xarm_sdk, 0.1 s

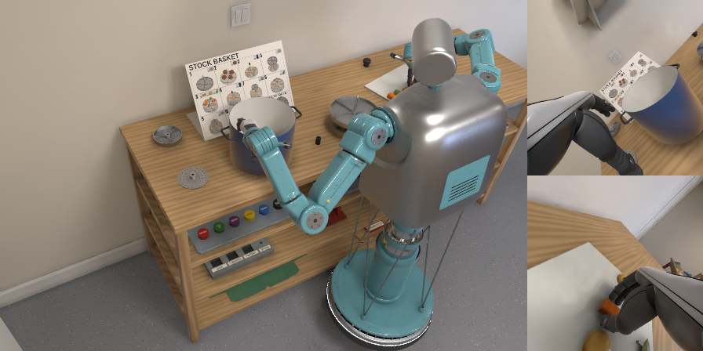R 541 -467 868, 0 0 -100, 18 -98 0, 30, tips 15 24 125, 21 70 126, 4 70 125. L 292 520 1092, 34 -6 -94, -92 16 -34, 96, tips 15 12 123, 21 -106 124, 4 -106 125. Base. Camera -748 1096 2128, 61 -37 -70, -50 -87 3
right.set_servo_cartesian([540.8, -466.9, 868.1, 179.8, 0.0, 10.2])
right.set_gripper_position(269)
right.move_thumb(14.8, 24.3, 124.7)
right.move_index(21.2, 69.5, 125.7)
right.move_middle(3.9, 69.8, 125.3)
left.set_servo_cartesian([292.4, 520.3, 1092.1, -159.9, 0.0, -100.0])
left.set_gripper_position(850)
left.move_thumb(15.1, 12.0, 123.1)
left.move_index(21.2, -105.6, 124.2)
left.move_middle(4.1, -106.2, 125.3)
base.move(0.0, 0.0, 0.0)

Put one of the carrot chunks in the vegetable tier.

right.set_servo_cartesian([540.1, -467.2, 866.5, 179.8, 0.0, 10.2])
right.set_gripper_position(186)
right.move_thumb(14.8, 29.7, 124.7)
right.move_index(21.2, 63.7, 125.7)
right.move_middle(3.9, 65.0, 125.3)
left.set_servo_cartesian([292.4, 520.2, 1092.1, -159.9, -0.1, -100.0])
base.move(-0.2, -0.2, 0.0)
